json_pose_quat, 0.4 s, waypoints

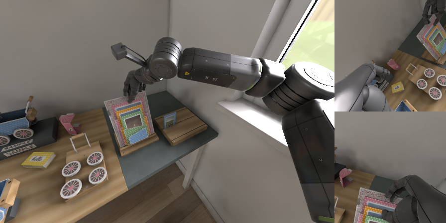R 564 48 1032, 1 42 -91, 97 22 12, 23, tips 15 28 124, 24 68 125, 6 66 125, -10 40 60, -22 40 53. L 339 323 1123, 0 0 -100, -100 0 0, 96, tips 15 12 123, 21 -106 124, 4 -106 125, -13 -107 122, -28 -104 102. Base. Head -11 29. Camera 169 -15 1270, 76 -16 -63, -18 -98 3
{"right": {"position": [0.564, 0.048, 1.032], "rotation": [0.126, -0.598, -0.772, -0.175], "gripper": 0.023, "thumb": [0.015, 0.028, 0.124], "index": [0.024, 0.068, 0.125], "middle": [0.006, 0.066, 0.125], "ring": [-0.010, 0.040, 0.060], "little": [-0.022, 0.040, 0.053]}, "left": {"position": [0.339, 0.323, 1.123], "rotation": [0.001, 0.707, -0.707, 0.000], "gripper": 0.096, "thumb": [0.015, 0.012, 0.123], "index": [0.021, -0.106, 0.124], "middle": [0.004, -0.106, 0.125], "ring": [-0.013, -0.107, 0.122], "little": [-0.028, -0.104, 0.102]}, "base": [0.000, 0.000, 0.000], "head": [-0.185, 0.509]}

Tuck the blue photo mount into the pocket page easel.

{"right": {"position": [0.565, 0.049, 1.042], "rotation": [0.127, -0.598, -0.772, -0.174], "gripper": 0.022, "index": [0.024, 0.065, 0.125], "ring": [-0.010, 0.040, 0.064], "little": [-0.021, 0.039, 0.059]}, "left": {"position": [0.339, 0.323, 1.122]}}
